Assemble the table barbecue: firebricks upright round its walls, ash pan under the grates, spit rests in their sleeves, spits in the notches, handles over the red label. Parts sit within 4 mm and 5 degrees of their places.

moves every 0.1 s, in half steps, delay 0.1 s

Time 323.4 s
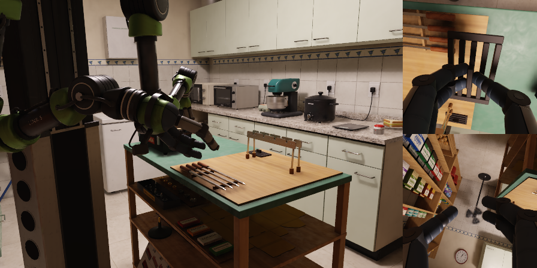C512 R504538402575560528444534575034t500474646i512525647m488525647e373534424 L484564599512599494448512584002t500510644i512491646m488491646e460541513

hold
hold
B499501500
B494505500
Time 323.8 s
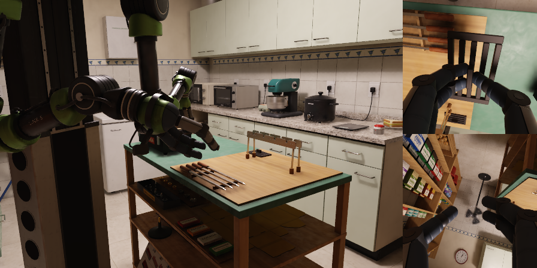C512 R504538402575560528444534575034t500474646i512525647m488525647e373534424 L484564600512599494447511584002t500510644i512491646m488491646e460541513

B486512500
B478519500
B470525500
B464530500
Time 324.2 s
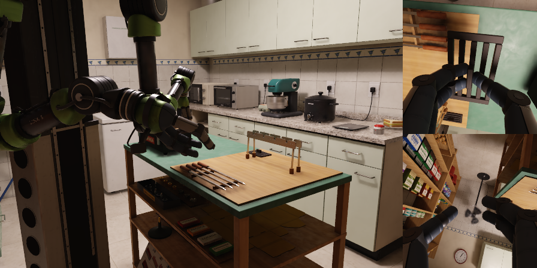C512 R501539409575560529444534576034t500474646i512525647m488525647e370534430 L481564606512599495447510584002t500510644i512491646m488491646e458541519

L496500507 B458534500
B454538500
B449542500
Lt500477487m500521489 B447544500
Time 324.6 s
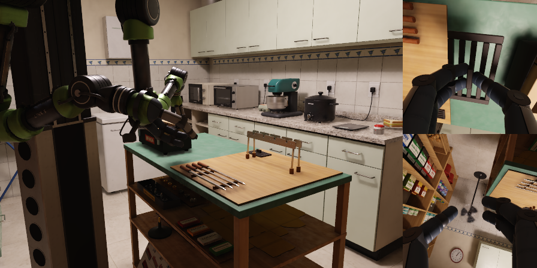C512 R492538431575560528444534575034t500474646i512525647m488525647e361534449 L472564628512599495447511584002t500510644i512491646m488491646e449541539

B445546500
B444546500
B444546500
B446544500
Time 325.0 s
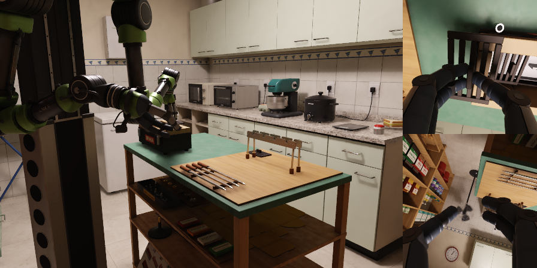C512 R480538459575560528444534575034t500474646i512525647m488525647e350534476 L460564656512599494447511584002t500510644i512491646m488491646e438541566

B449543500
B453539500
B458535501
B463531501
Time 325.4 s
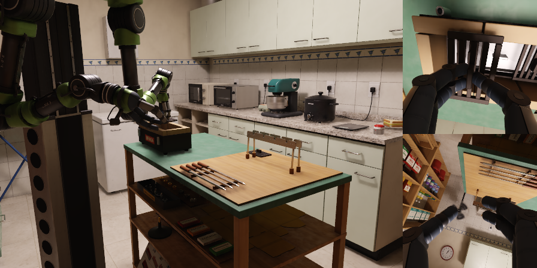C512 R469538484575560528444535575034t500474646i512525647m488525647e339534502 L449564681512599494447511584002t500510644i512491646m488491646e427541592

B469526500
B476520499
B484513500
B492507500
